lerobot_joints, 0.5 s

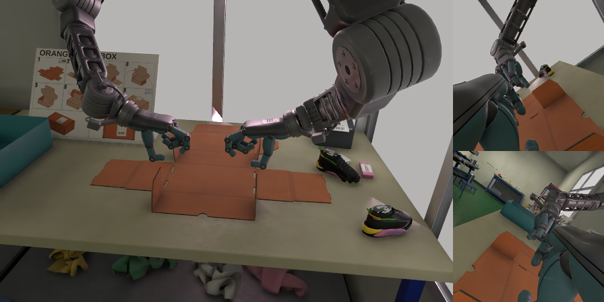R joints 2 49 -61 106 90 -76 -112, 79 -139 105, -35 23 -91, -75 51 41, 24, tips 17 20 106, 16 74 108, 6 44 74, -10 40 66. L joints -45 25 -70 94 -116 -49 104, -53 -47 102, 35 -23 -91, -74 52 -42, 25, tips 17 -19 106, 16 -74 107, 6 -44 74, -10 -40 66. Torso joints 577. Base. Camera -333 -773 495, 45 78 -43, 87 -49 4
{"right_j1.pos": 1.7, "right_j2.pos": 48.9, "right_j3.pos": -61.2, "right_j4.pos": 106.2, "right_j5.pos": 90.3, "right_j6.pos": -76.2, "right_j7.pos": -111.9, "right_grip.pos": 25, "right_thumb_x.pos": 17.0, "right_thumb_y.pos": 19.5, "right_thumb_z.pos": 106.4, "right_index_x.pos": 16.5, "right_index_y.pos": 74.1, "right_index_z.pos": 107.7, "right_middle_x.pos": 6.0, "right_middle_y.pos": 43.7, "right_middle_z.pos": 74.2, "right_ring_x.pos": -10.1, "right_ring_y.pos": 40.1, "right_ring_z.pos": 66.1, "left_j1.pos": -44.9, "left_j2.pos": 25.5, "left_j3.pos": -70.3, "left_j4.pos": 93.6, "left_j5.pos": -116.4, "left_j6.pos": -48.7, "left_j7.pos": 104.5, "left_grip.pos": 26, "left_thumb_x.pos": 16.6, "left_thumb_y.pos": -19.4, "left_thumb_z.pos": 105.9, "left_index_x.pos": 16.5, "left_index_y.pos": -74.4, "left_index_z.pos": 107.4, "left_middle_x.pos": 6.0, "left_middle_y.pos": -43.6, "left_middle_z.pos": 74.1, "left_ring_x.pos": -10.0, "left_ring_y.pos": -40.2, "left_ring_z.pos": 66.1, "t1.pos": 576.8, "forward.pos": 0.0, "left.pos": 0.0, "turn_left.pos": 0.0}

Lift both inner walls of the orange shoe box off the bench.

{"right_j1.pos": 15.4, "right_j2.pos": 43.1, "right_j3.pos": -59.3, "right_j4.pos": 93.3, "right_j5.pos": 88.7, "right_j6.pos": -82.9, "right_j7.pos": -113.5, "right_grip.pos": 25, "right_thumb_x.pos": 16.0, "right_thumb_y.pos": 19.5, "right_thumb_z.pos": 106.4, "right_index_x.pos": 16.4, "right_index_y.pos": 74.1, "right_index_z.pos": 108.2, "right_middle_x.pos": 6.0, "right_middle_y.pos": 43.7, "right_middle_z.pos": 74.2, "right_ring_x.pos": -10.0, "right_ring_y.pos": 40.1, "right_ring_z.pos": 66.2, "left_j1.pos": -51.2, "left_j2.pos": 38.8, "left_j3.pos": -69.3, "left_j4.pos": 95.1, "left_j5.pos": -113.6, "left_j6.pos": -53.0, "left_j7.pos": 110.5, "left_grip.pos": 26, "left_thumb_x.pos": 17.0, "left_thumb_y.pos": -20.1, "left_thumb_z.pos": 105.9, "left_index_x.pos": 16.5, "left_index_y.pos": -74.5, "left_index_z.pos": 107.5, "left_middle_x.pos": 6.0, "left_middle_y.pos": -43.6, "left_middle_z.pos": 74.2, "left_ring_x.pos": -10.0, "left_ring_y.pos": -40.2, "left_ring_z.pos": 66.1, "t1.pos": 576.4, "forward.pos": -0.1, "left.pos": 0.0, "turn_left.pos": 0.0}
